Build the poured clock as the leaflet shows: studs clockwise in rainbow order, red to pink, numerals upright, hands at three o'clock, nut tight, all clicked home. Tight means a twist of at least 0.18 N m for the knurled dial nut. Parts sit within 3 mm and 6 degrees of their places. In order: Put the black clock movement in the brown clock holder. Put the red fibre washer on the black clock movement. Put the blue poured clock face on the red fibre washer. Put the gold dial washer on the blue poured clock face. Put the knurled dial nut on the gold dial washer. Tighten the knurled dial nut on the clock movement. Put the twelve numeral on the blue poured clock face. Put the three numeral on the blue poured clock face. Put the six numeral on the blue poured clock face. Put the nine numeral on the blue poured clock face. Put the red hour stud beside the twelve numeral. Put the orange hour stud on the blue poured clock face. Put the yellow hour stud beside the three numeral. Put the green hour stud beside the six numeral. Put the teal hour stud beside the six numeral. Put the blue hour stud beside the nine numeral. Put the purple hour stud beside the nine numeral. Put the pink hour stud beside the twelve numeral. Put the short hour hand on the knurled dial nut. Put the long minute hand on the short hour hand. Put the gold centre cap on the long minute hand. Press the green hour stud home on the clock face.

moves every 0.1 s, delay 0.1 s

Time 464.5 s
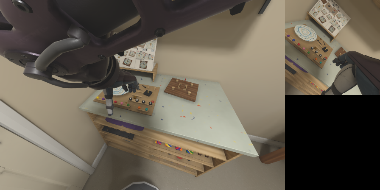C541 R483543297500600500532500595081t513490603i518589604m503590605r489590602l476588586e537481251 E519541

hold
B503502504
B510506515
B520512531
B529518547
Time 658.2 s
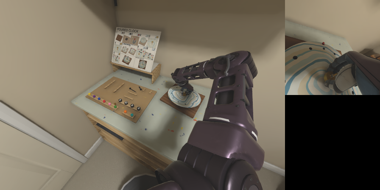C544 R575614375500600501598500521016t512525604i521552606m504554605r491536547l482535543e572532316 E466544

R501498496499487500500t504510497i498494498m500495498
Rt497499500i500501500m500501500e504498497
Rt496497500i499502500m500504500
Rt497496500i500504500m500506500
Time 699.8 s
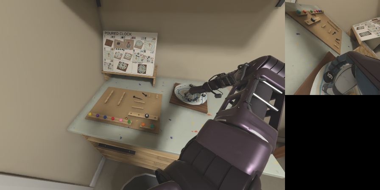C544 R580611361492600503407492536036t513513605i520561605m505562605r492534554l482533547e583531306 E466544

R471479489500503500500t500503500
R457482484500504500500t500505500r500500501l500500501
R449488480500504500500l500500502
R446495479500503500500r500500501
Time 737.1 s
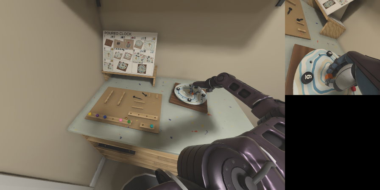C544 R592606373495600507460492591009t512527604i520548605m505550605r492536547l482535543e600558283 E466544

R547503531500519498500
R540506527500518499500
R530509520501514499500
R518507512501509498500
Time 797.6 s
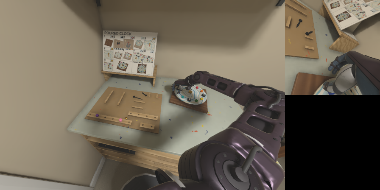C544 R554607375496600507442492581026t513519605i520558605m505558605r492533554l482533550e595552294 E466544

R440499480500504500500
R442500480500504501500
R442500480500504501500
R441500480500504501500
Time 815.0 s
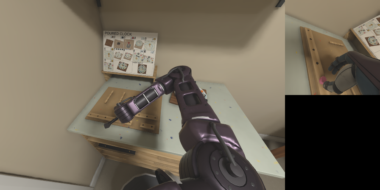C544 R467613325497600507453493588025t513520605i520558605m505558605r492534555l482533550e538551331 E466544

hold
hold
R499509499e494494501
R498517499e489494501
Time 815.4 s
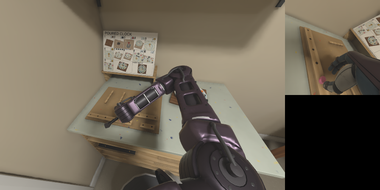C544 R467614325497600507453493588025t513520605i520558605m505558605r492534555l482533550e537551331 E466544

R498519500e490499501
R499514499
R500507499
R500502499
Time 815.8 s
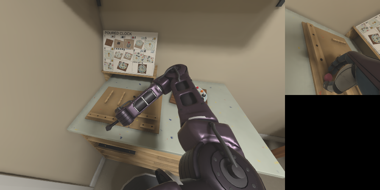C544 R467619325497600507453493588025t513520605i520558605m505558605r492534555l482533550e535551331 E466544

hold
Rt500506500i500496500m500495500
hold
Ri500495500m500495500
Rt500506500i500495500m500495500
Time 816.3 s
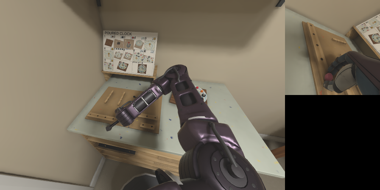C544 R467619325497600507453493588018t513524605i520555605m505554605r492534555l482533550e535551331 E466544

Rt500506500i500495500m500495500
Rt500506499i500495500m500495500
Rt500502499m500500499
Rt500510497i500497499m500496498
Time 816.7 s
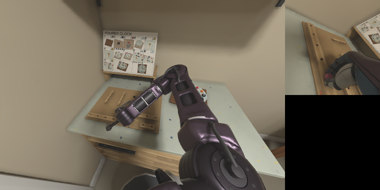C544 R467619325497600507453493588012t513526605i520550606m505551606r492534555l482533550e535551331 E466544

Rt501517494i499494497m500493496r500500498l500500498
Rt502522492i499492497m499491496
Rm499491496r500500498
Rt502519493i498492497r500500498l500500498
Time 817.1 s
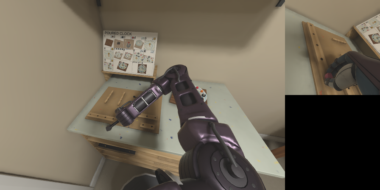C544 R467619325497600507453493588009t513528604i520550605m505550605r492534553l482533548e535551331 E466544

Ri498491497r500500498
Rr500500498l501500498
hold
Rr500500498l500501498
R499499499
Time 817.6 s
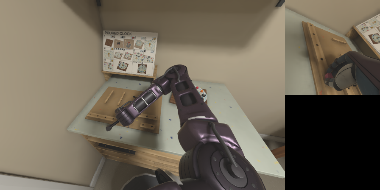C544 R467619325497600507453493588009t513528605i520550605m505550605r492534550l482534545e535551331 E466544

R499497499
R499495499r500500498l500500498
R500493499
R500489499e498482500
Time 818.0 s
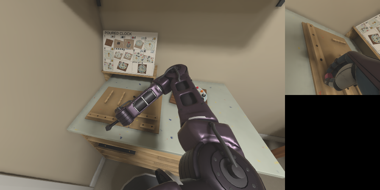C544 R467618325497600507453493588009t513528605i520550605m505550605r492534548l482534544e535550331 E466544

R501485501500501500500e501479500
R511478507500502500500r499501499l500501500e515480497
R523475514500504500500e535485495
R537478523500505500500e549487490
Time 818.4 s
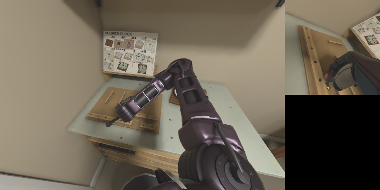C544 R471611328497600507456493589009t513528605i520550605m505550605r491535547l482535543e541543330 E466544

R545486528500506500500
R549493531500506500500
R550496532500506500500i498491496r500501499
R550498533500506499500
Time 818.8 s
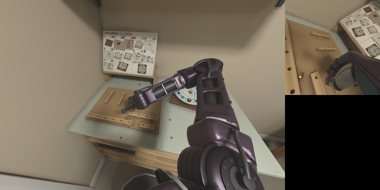C544 R490607341497600507463493593009t513528605i520550605m505550605r491535547l482535543e564543322 E466544

R550499532500507499500
R550499532501507499500
R549499531501506500500
R549500532501506500500
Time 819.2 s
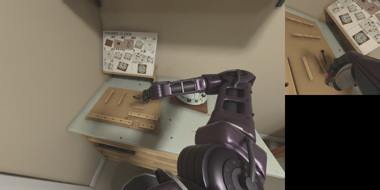C544 R510606354498600507471493595009t513528605i520550605m505550605r491536547l482535543e581548311 E466544

R549500532500506500500
R550499532500506499500
R550499532500506499500
R550499532501507500500
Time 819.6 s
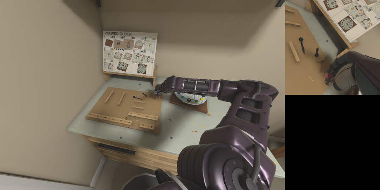C544 R532606368499600507480493598009t513528605i520550605m505550605r491536547l482535543e590552302 E466544

R549500532501507500500
R549500533501507500500
R549500533500506499500
R550499532500506499500
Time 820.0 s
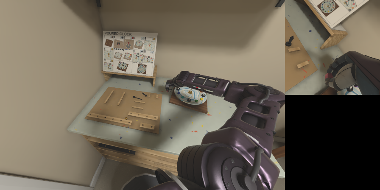C544 R550607380499600507488493599009t513528605i520550605m505550605r491536547l482535543e592552299 E466544

R549499531501506499500
R549499532501507500500
R549500533500506500500
R548502532500506499500t501518494
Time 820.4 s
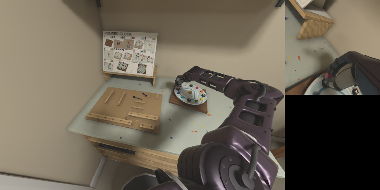C544 R570607393499600507496493600009t513528605i520550605m505550605r491536547l482535543e589551303 E466544

R546504530501506499500
R536507524501505499500
R524510516501504499500
R511507508
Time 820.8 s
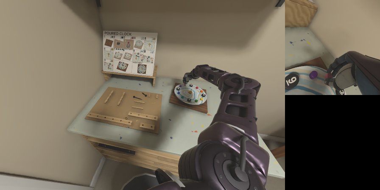C544 R586610403500600507503493600009t513528605i520550605m505550605r491536547l482535543e580552312 E466544

hold
hold
hold
R498500499
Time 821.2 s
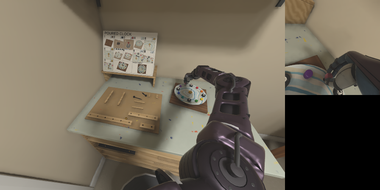C544 R587610404501600508504492600009t513528605i520550605m505550605r491536547l482535543e579552313 E466544

hold
R499500499t502524490i498488495m500488494
R499502498t502525489i498487495
R499503497
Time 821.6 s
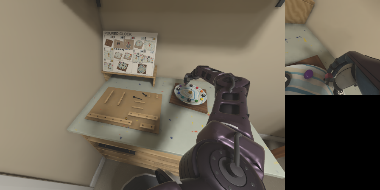C544 R587611404501600508504492600009t513528605i520550605m505550605r491536547l482535543e579553313 E466544

R499503498
R499502498
hold
hold
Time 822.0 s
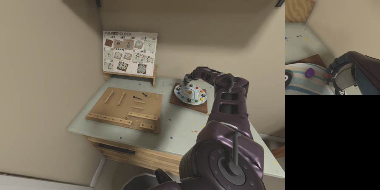C544 R587612404501600508504492600009t512529605i521549605m505550605r491536547l482535543e579553313 E466544

hold
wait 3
R498498498
hold
hold
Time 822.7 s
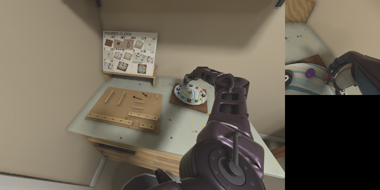C544 R587612404501600508504492600009t512529605i521549605m505550605r491536547l482535543e579553313 E466544

hold
R499500498
R499502498500500501500
R499504498
R499505498
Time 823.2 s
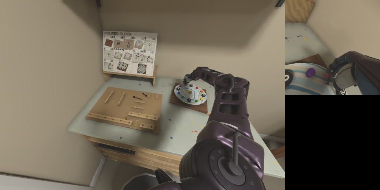C544 R587613404500600508504492600009t512529604i521549605m505551605r491536547l482535543e579553313 E466544

R499507498
R499509499t504524490i497487495m499486494
R499511499
R499501500500500500500
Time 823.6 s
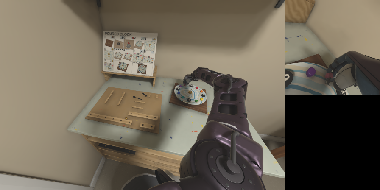C544 R587613405499600509504491600008t512529604i521550605m504551605r491536547l482535543e578554315 E466544

Rt504525489i497489496m500487494
hold
hold
hold
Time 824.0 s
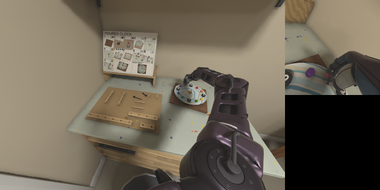C544 R587613404499600509504491600008t512529604i520550605m504550605r491536547l482535543e579554314 E466544

hold
R498501498499500499500
R498500498t502523490i498489496m500489495
R499498499t502522491i498490496m500490495
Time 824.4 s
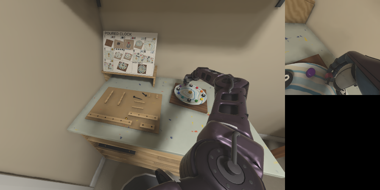C544 R587612404500600508504492600009t512529604i520550605m504550606r491536547l482535543e579553313 E466544

R499496499t502521491
R499494498t502520492i498491497
R498494499m501490495
R498495499t501519493
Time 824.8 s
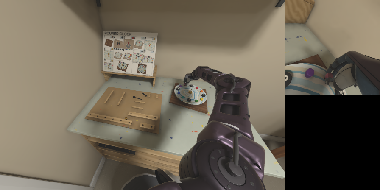C544 R587611404500600508504492600009t512529604i520551605m504551606r491536547l482535543e580553312 E466544

R498497499
Ri499491497
Rm499490496
Ri499492497
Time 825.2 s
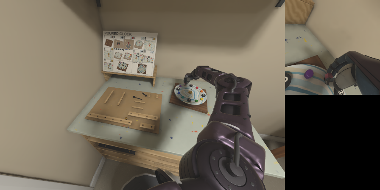C544 R587610404500600508504492600009t512529605i520550605m505551606r491536547l482535543e580552312 E466544

R499500498t502524490i498490496m499488494
R500501498t503525489i497489496m500487493
R500502498
R499503499
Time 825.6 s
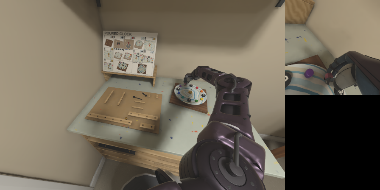C544 R587611404500600508504492600009t512529604i520550605m506551606r491536547l482535543e579553312 E466544

hold
hold
hold
R499500498501500499500
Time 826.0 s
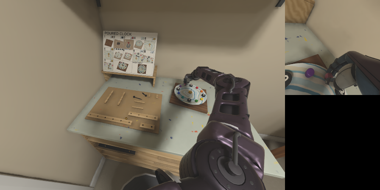C544 R587612404500600508504492600009t512529604i520550605m506551606r491536547l482535543e579553313 E466544

R499502498
R499504498
R499506499
R499507499
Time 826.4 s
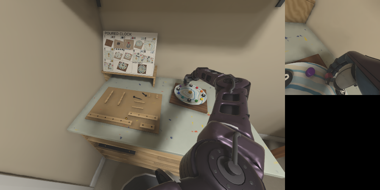C544 R587613404501600509504491600009t512529604i520550605m506551605r491536547l482535543e579553313 E466544

R499508499
R499510499
R499511499
R499511499
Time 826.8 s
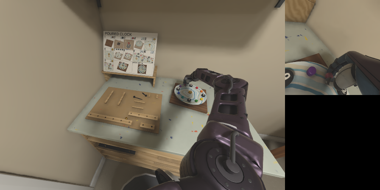C544 R587614404500600509504491599009t511530604i520551605m506552605r491536547l482535543e579554314 E466544

R499501500
hold
hold
hold
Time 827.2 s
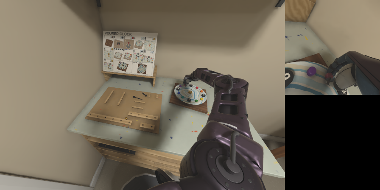C544 R587614404501600509504491600009t511530604i520550605m506552605r491536547l482535543e579554313 E466544

hold
hold
R499500499
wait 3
R499499499
hold
hold
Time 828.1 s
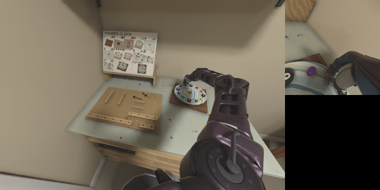C544 R587614404501600508504492600009t511530604i520550605m506552605r491536547l482535543e579554313 E466544

hold
Rt503520492i498491497m499489496
Rt501508498i499496499m499496499
Rt500499500i500501500m500501500
Rt500497500i500503500m500503500
Rt500496500i500505500m501505500
Rt501492500i500508500m500508500r500498502l500500502
Rt501491500i500506500m500505500r500499505l500498504
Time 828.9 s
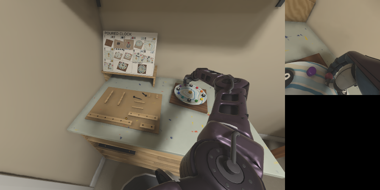C544 R587614404501600509504491600016t511526604i520554606m506556606r491536547l482535543e579554313 E466544

Rt502491500i500503500m499502500r500499504l500499503
Rl501498504
Ri500499500r500500502l501499503
R499499499
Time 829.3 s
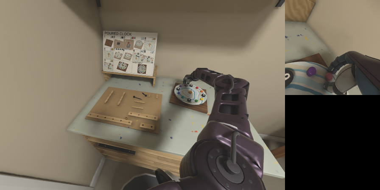C544 R587614404501600508504492600028t513519604i520559606m505559606r491534551l482533547e579554313 E466544

R499489498r500500502
R499478498r500500502l500500501
R499472498t500502500l500500501
R499475498t499503500r500500502
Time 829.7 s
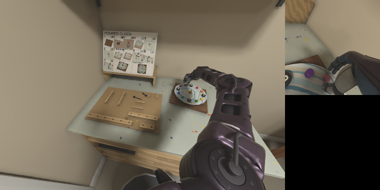C544 R587608404501600509504491600029t513517604i520558606m505559606r492534554l482533549e581552311 E466544

R499484499
R499493499m500499499
Rt500501500
hold
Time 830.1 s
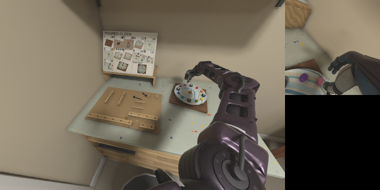C544 R587603404501600508504492600026t512520604i520558606m505558605r492534555l482533550e582551311 E466544

hold
Ri500501500
Rt500494501i499508501m500493496
Rt500483502i497519502m499485484
Rt500474500i496525500m500479468
Rt500475498i495523497m500486465
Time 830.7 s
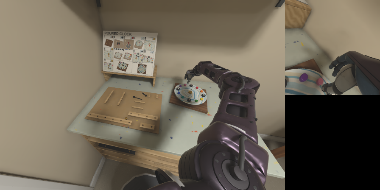C544 R587603404501600508504492600041t512505606i518576608m504543589r492534555l482533550e582551311 E466544

Ri495513496m501493476
Rm500500488
Rm500500495
hold
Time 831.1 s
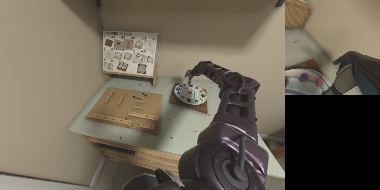C544 R587603404501600508504492600059t512490603i513586605m505537564r492534555l482533550e582551311 E466544

R495499497t500506500i499495499
R485499494498501500500t501512497i500488491
R473499490497503500500t500515491
R460498486496505500500t500512495i500494498
